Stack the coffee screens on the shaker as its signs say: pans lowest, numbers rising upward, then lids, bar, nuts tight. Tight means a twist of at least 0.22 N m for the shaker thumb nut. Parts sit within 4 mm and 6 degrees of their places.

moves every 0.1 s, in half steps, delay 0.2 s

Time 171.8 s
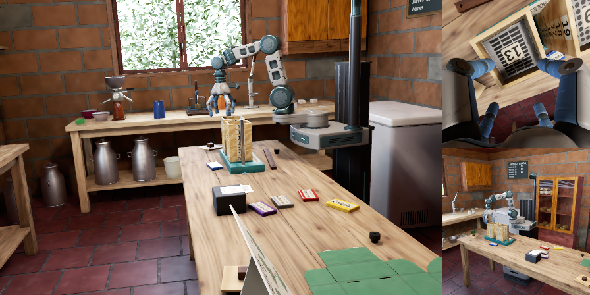C512 R495570792501600500411501454105t500439657i561500657m500563658r438500657e560486768

R446546583501494503500t500512500i488500500m500488500r512500500
R468556593499492504500t500512500i488500500m500488500r512500500
R483562593499492502500t500505500i490500500m500488500r512500500
R493566595501494503500t500505500i495500500m500494500r505500500
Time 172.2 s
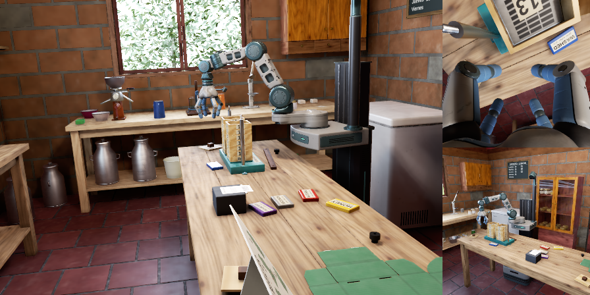C512 R479576805501600500412501452077t500454657i547500657m500549658r451500658e544494779

R496568594501494503500t500503500i497500500m500495500r505500500
R497568594501492503500t500506499i493500498m500493498r507500498
R499568595500492500500t500501500i499500500m500499500r501500500
R498568592500494500500m500499500r501500500
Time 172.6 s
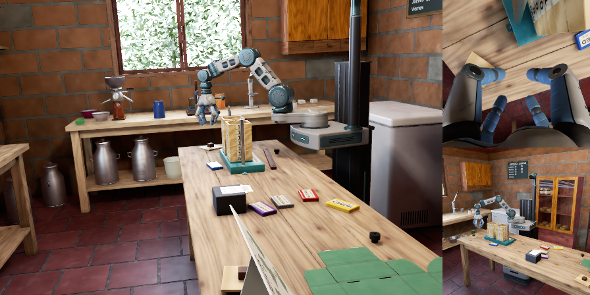C512 R477589824500600500415500448059t500462657i538500657m500539658r461500658e537501792

R499568590501494503500r498500501
R499570589501492503500
R500568587501492503500
R500566574
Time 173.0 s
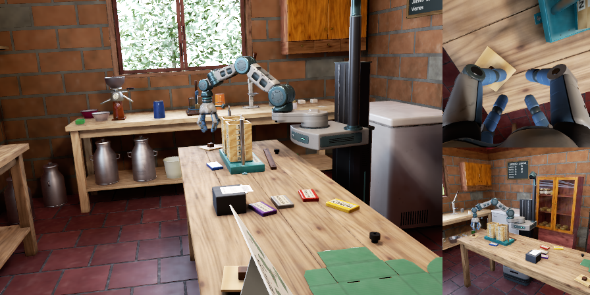C512 R477604844500600499417500444055t500463657i536500657m500537657r463500657e533512807

R500560557502496501500
R499548534
R499536516
R498520506
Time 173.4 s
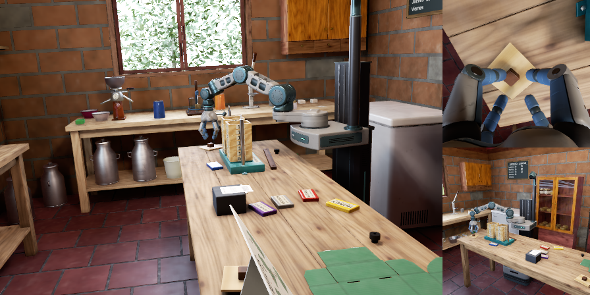C512 R478617859500600500420500440055t500463657i537500657m500537657r463500658e530525819

hold
hold
hold
hold
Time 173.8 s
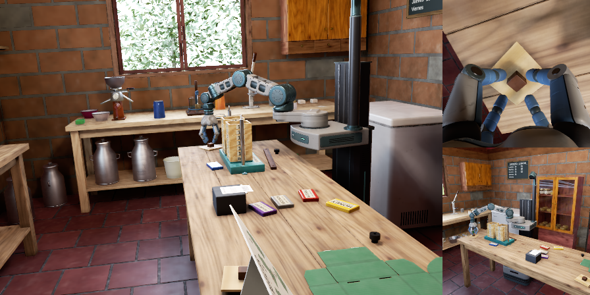C512 R477623861500600500420500440055t500463657i537500657m500537657r463500658e530529820

R500518500t500512500i489500500m500488500r512500500
R501534498
R501536498t500512500i488500500m500488500r513500500
R500524500t500503499i496500499m500495499r506500498
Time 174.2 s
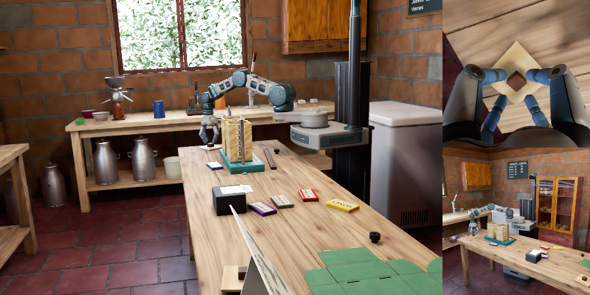C512 R477623861500600500420500440051t500465658i535500657m500535657r464500658e529529820

Rt500512495i482500493m500482492r519500492
R500504500t500503499i496500499m500495498r505500498
Rt500510496i486500494m500486494r515500494
Rt500517492i475500487m500475487r525500487
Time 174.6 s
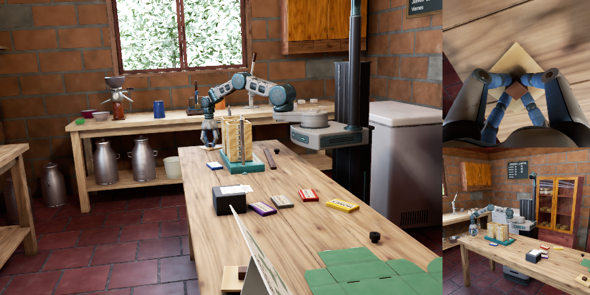C512 R477629861500600500420500440028t500477656i524500656m500523657r477500656e529532821

R500500500t500521489i469500481m500469481r532500481
R500498500t500519490i471500483m500471483r529500483
R500494500t500514493i479500488m500478488r522500488
R500490500t500513494i479500489m500479489r521500489
R501486498i480500489
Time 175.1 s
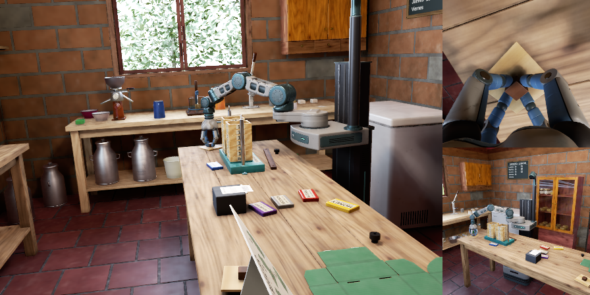C512 R477629861500600500420500440025t500478656i522500656m500522656r479500656e529532821

R502474494
R501456490i480500490r521500489
R503436478500504500500t500515492i477500487m500477487r524500487
R504422463500506500500t500517491i474500485m500474485r526500485
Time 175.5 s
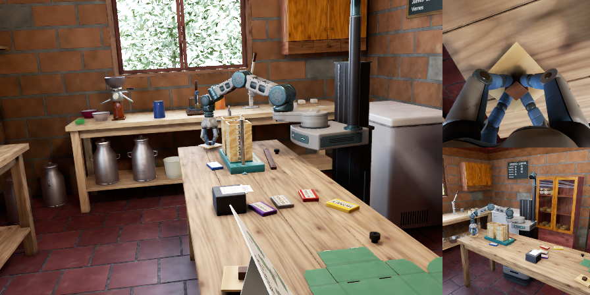C512 R477625860500600500420500440025t500478656i523500656m500522656r479500656e529530820

R505412449500508500500t500519490i472500483m500471483r529500483
R506408439498508499500i471500483r529500482
R508408433498510499500
R507408429499510497500
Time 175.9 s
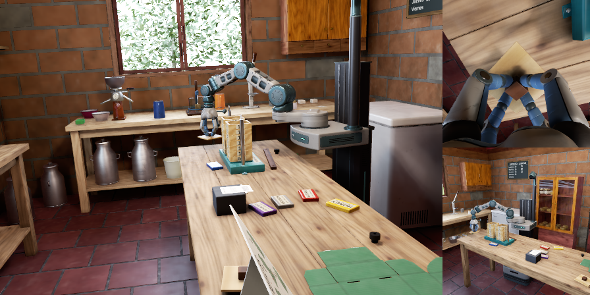C512 R478608852499600501417500444025t500478656i522500656m500522656r479500656e532517814

R508408427499510497500
R509410425500510500500
R509414423500510500500
R511416419499512497500
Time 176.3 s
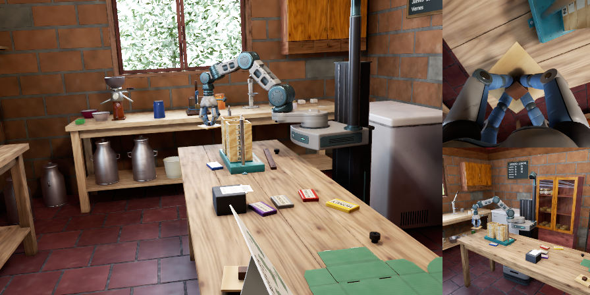C512 R479589838499600500414500450025t500478656i522500656m500522656r479500656e537504802

R513422418499512497500
R517428413498514499500e533470435
R521434408498514499500
R525444401499516497500
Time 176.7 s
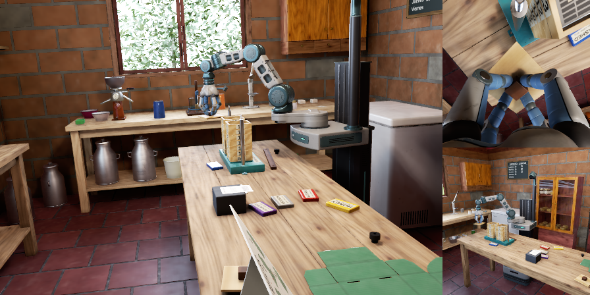C512 R482573821499600501410500457025t500478656i522500656m500522656r479500656e544495789

R536456402499516497500
R549468405500518500500
R569482416500520500500
R587496437498522499500
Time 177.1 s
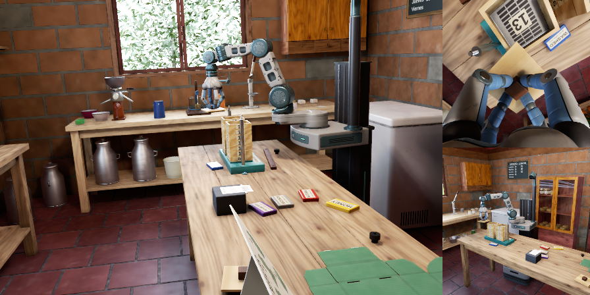C512 R488562801500600500405500468025t500478656i522500656m500522656r479500656e552489775

R591512463499520497500
R583524486499516497500
R562530498499512497500
R539532503
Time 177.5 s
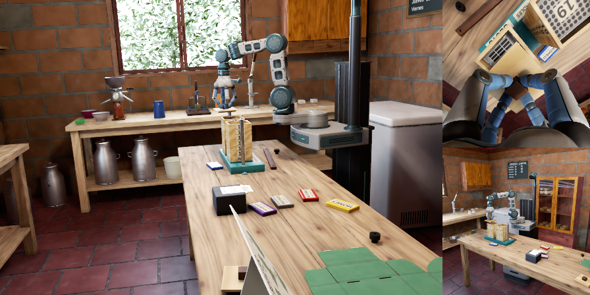C512 R505562789499600500402499482025t500478656i522500656m500522656r479500656e569485763

R518524504
R506512502500502500500
Rt500516492i474500486m500474486r526500485
Rt500512494i480500489m500480489r521500489
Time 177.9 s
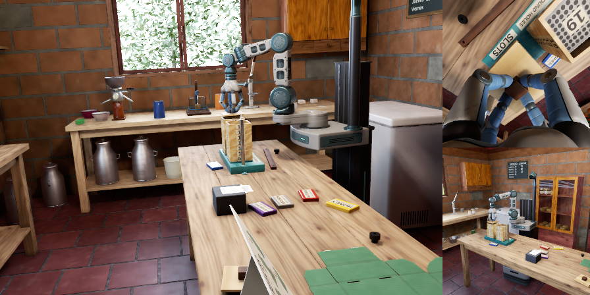C512 R512568789500600500401500486025t500478656i522500656m500522656r479500656e575484760

hold
R498500499
R498506499t500513494m500479489
R499512502
R499516502
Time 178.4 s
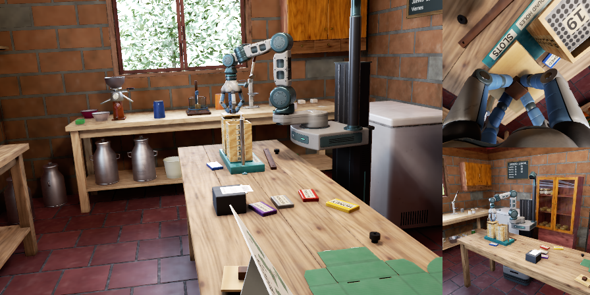C512 R512568789499600500401499487025t500478656i523500656m500522656r479500656e575484760

R499514502
R500512500
R500510500
R500506500
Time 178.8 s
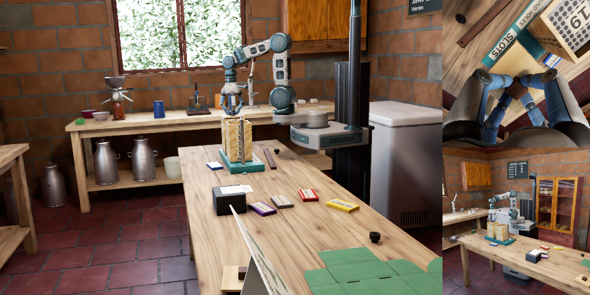C512 R512571789500600500401499487025t500478656i523500656m500522656r479500656e574484760

hold
hold
Rt500507497i489500495m500489495r511500495
R500498500t500501500i501500500m500500499r501500500
Rt500498500i502500500m500502500r498500500
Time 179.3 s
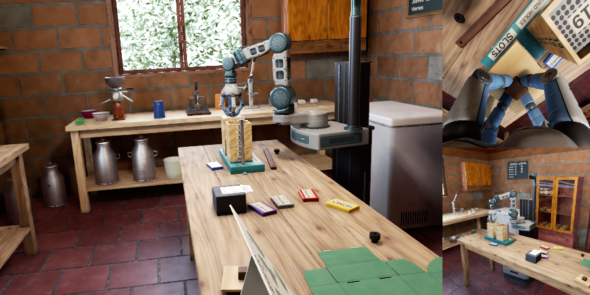C512 R511572789499600500401499487025t500478656i523500656m500522656r479500656e574484760

R500498500t500496500i504500500m500504500r496500500
R500490500500498500500t500489500i510500500m500510500r488500500
R498480499t500486500i512500500m500513500r486500500
R491466497500498500500t500490501i509500501m500510501r489500501
R477456492500494500500
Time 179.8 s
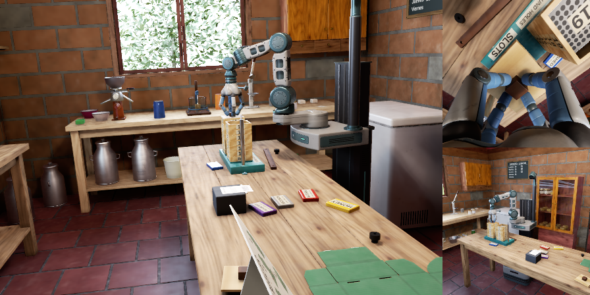C512 R511571789499600500401499486035t500473657i528500657m500527657r474500657e574484760

R449466483500486500500
R422484473501480498500i501500500
R413504470501478498500
R421514471500478500500
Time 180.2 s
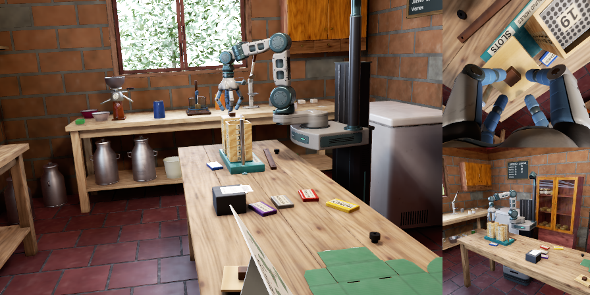C512 R506564787499600500402499481055t500463657i536500657m500537657r463500658e572484761

R440514477499482502500
R459512484499488502500
R479506493
R494502498
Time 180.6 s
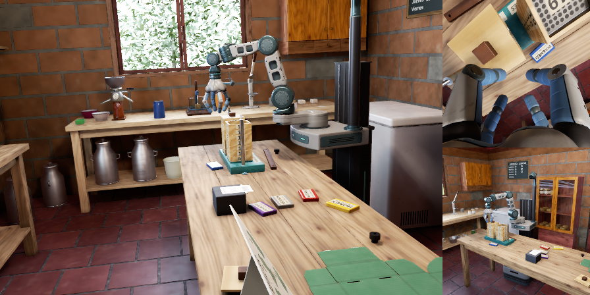C512 R490565782501600500406501467055t500463657i537500657m500537658r463500658e558487764

hold
hold
hold
R500500500 B498500502
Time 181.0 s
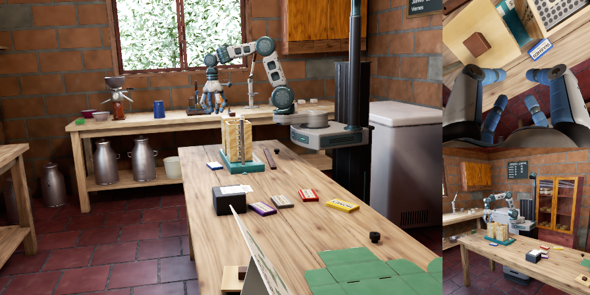C512 R488566781500600500406500465055t500463657i537500657m500537658r463500658e556487764

B490500510
B478500523
R504496499 B467499536
B458498546
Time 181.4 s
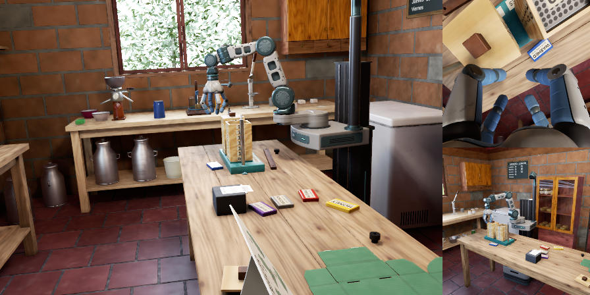C512 R489567780500600500407500464055t500463657i537500657m500537658r463500658e558487764

R501500498 B450497553
R503500499 B443497558
B438497562
B435496566
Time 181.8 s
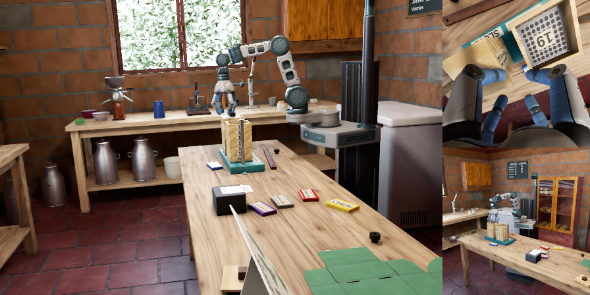C512 R505566767500600500412500452055t500463657i537500657m500537658r463500658e576487760

R500500500 B434496568
B435496566
B438496562
B443497558
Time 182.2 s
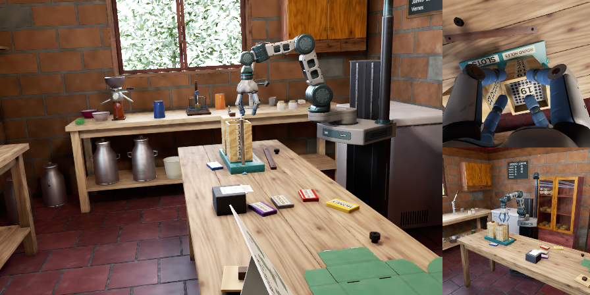C512 R535566752500600500424500435055t500463657i537500657m500537658r463500658e605487760

B451497549
B459498541
R496502501 B469499531
B479499519
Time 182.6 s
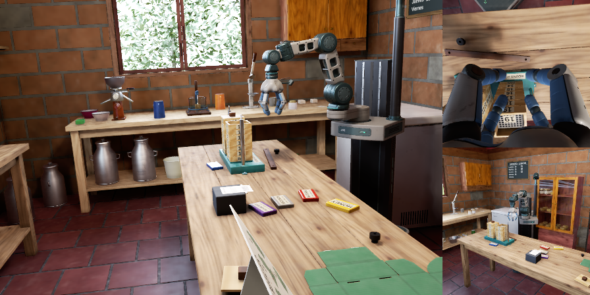C512 R563566745500600500436500423055t500463657i537500657m500537658r463500658e631487765

B491499510
R496502499 B501499506
B511500512
B520500524
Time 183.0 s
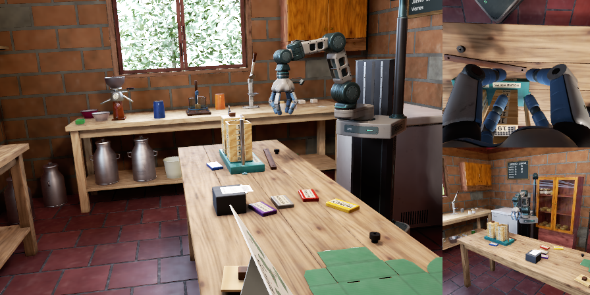C512 R574566744500600500442500419055t500463657i537500657m500537658r463500658e640487768

R501500496 B528500535
B536501544
B543502554
R501500496 B549503561
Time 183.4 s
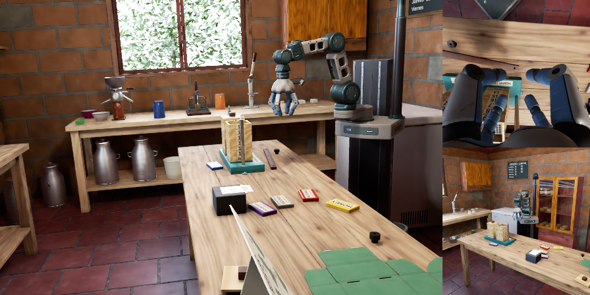C512 R572566732500600500446500416055t500463657i537500657m500537658r463500658e638487759

B555503566
B561504570
B565505575
B567505579
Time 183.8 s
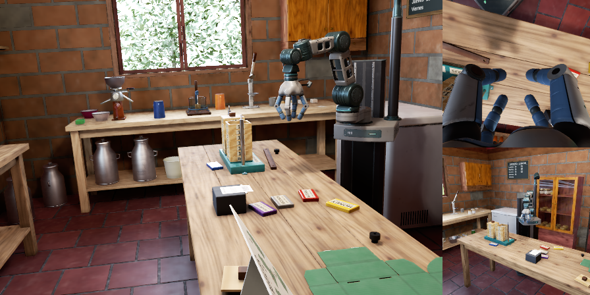C512 R577566694500600500461500408055t500463657i537500657m500537658r463500658e636487732

R503500499 B569506579
B570506579
B569506578
B567505575
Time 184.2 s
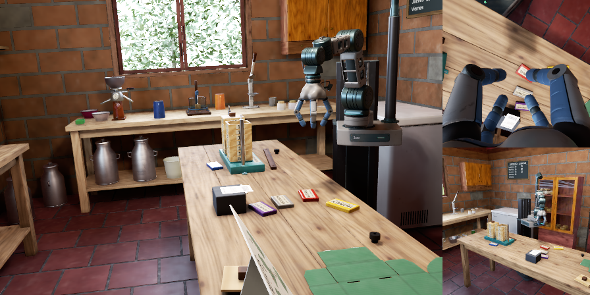C512 R592566644500600500484500401055t500463657i537500657m500537658r463500658e641487695

B565505572
B562505568
B557504563
B551504555
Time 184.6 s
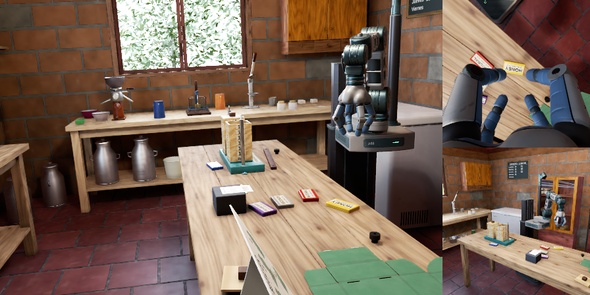C512 R619566599500600500507500400055t500463657i537500657m500537658r463500658e655487660

B545503548
B538503540
B530502531
R497498503 B521502522
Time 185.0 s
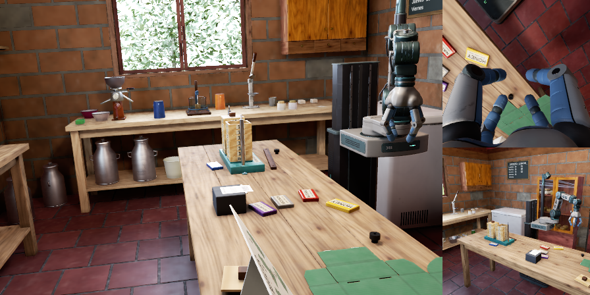C512 R647566569500600500525500403055t500463657i537500657m500537658r463500658e670487636

B512501512
R495498502 B505501504
B506501496
B513501487
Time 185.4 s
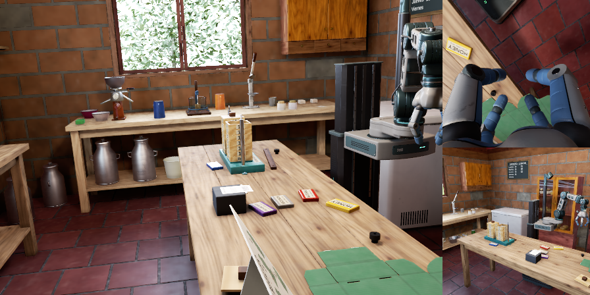C512 R659566558500600500532500405055t500463657i537500657m500537658r463500658e678487626

B522501475
R499504496 B530500461
B538499449
R496500499 B546498440
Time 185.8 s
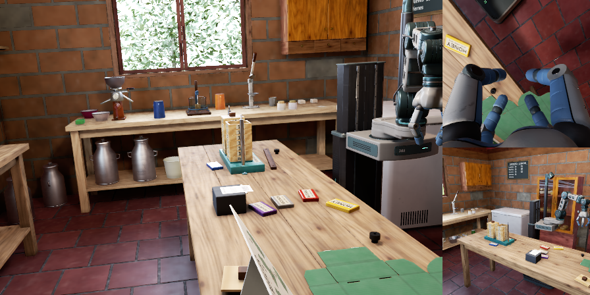C512 R657566553500600500530500405055t500463657i537500657m500537658r463500658e678487621

B552497434
B558496427
R497502501 B563495423
B566494421
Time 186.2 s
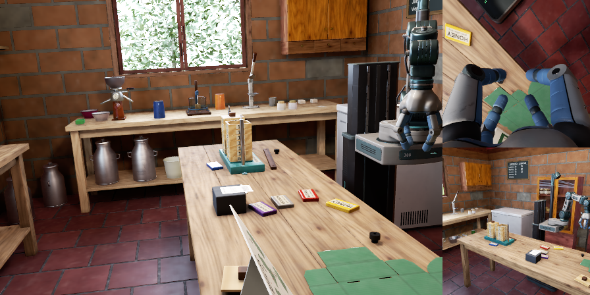C512 R639566538500600500516500401055t500463657i537500657m500537658r463500658e670487602

B568494419
B570493420
B570493421
R498500499 B569493424
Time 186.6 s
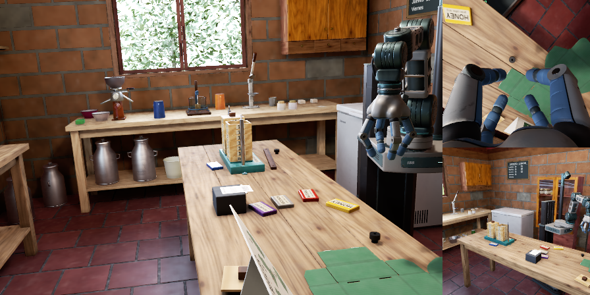C512 R608566523500600500493500400055t500463657i537500657m500537658r463500658e652487578

B566494429
B563494434
B558495439
B553496445
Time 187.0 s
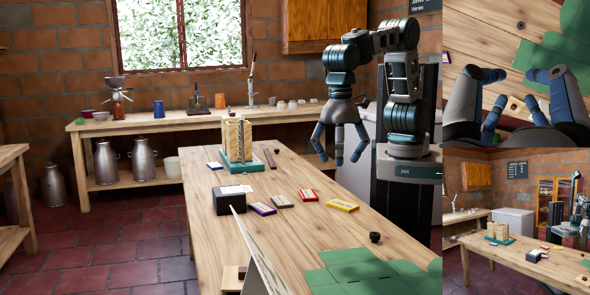C512 R572566514500600500469500405055t500463657i537500657m500537658r463500658e628487557

R502498501 B547496453
B539497460
B531497469
B523498479
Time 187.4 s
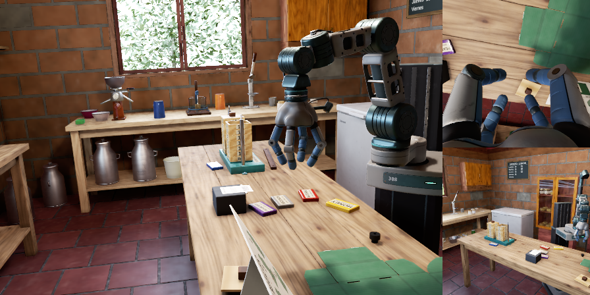C512 R544566512500600500453500412055t500463657i537500657m500537658r463500658e607487544

R502500501 B514498489
R503500497
R504498499
hold
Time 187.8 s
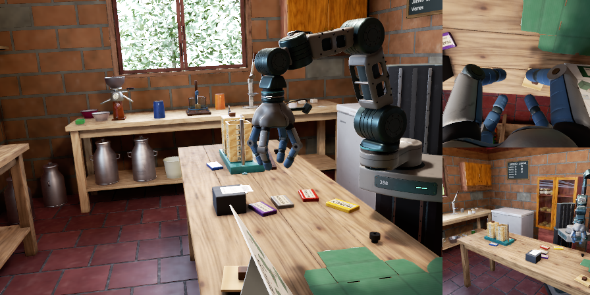C512 R531566512500600500446500416055t500463657i537500657m500537658r463500658e597487540

hold
hold
hold
hold
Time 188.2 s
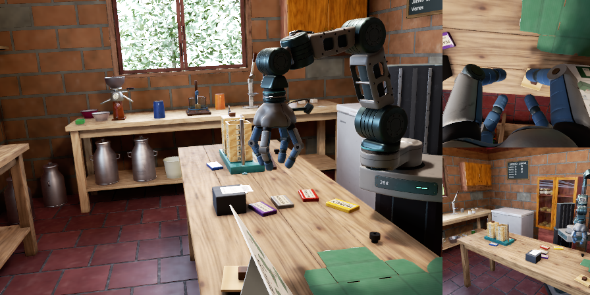C512 R532566511500600500446500416055t500463657i537500657m500537658r463500658e598487539

hold
hold
hold
R496508494500498500500 B500500500
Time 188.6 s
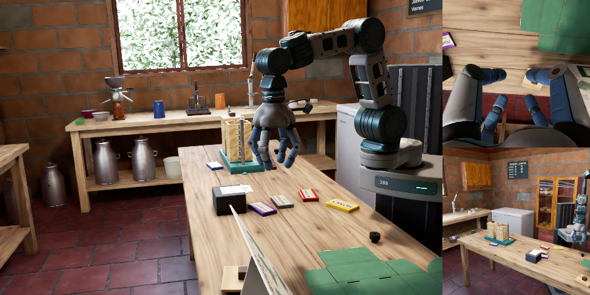C512 R532566512500600500446500416055t500463657i537500657m500537658r463500658e597487539

R491518489500496500500
R484532480500490500500
R478546471500486500500
R469562462500482500500
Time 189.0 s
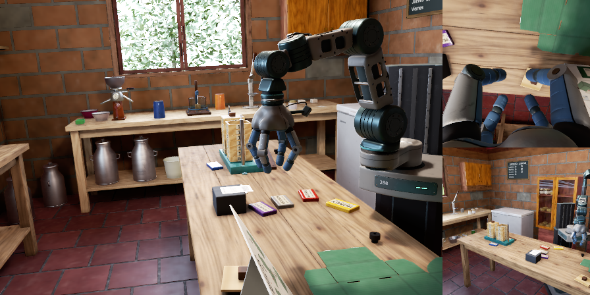C512 R531569510500600500448500415055t500463657i537500657m500537658r463500658e596488539

R463576454500480500500
R459586448499476502500
R456590445499474502500
R454592442497474501500
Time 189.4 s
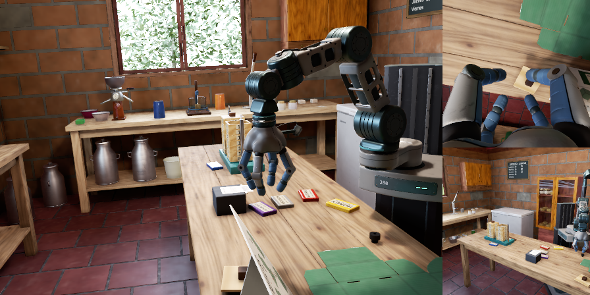C512 R524582502501600501460501408055t500463657i537500657m500537658r463500658e586493533

R454592442497474501500
R456592445499474502500
R459592446499476502500
R464586456497480501500
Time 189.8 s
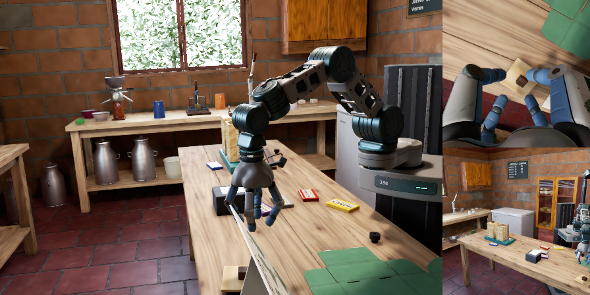C512 R515601491501600500478501403055t500463657i537500657m500537658r463500658e573505525

R472576465497484501500
R484558480
R492540491499496502500
R496520499
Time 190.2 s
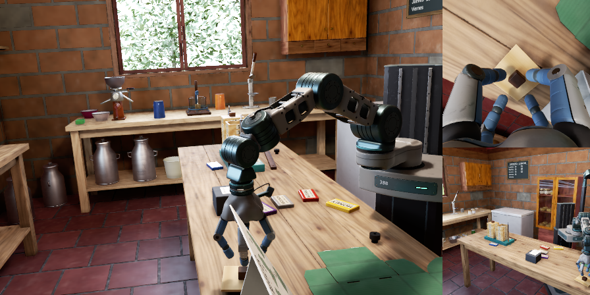C512 R508618482501600500491501400055t500463657i537500657m500537658r463500658e563522518

hold
hold
hold
R500518500t500512500i489500500m500488500r513500500
R500536500
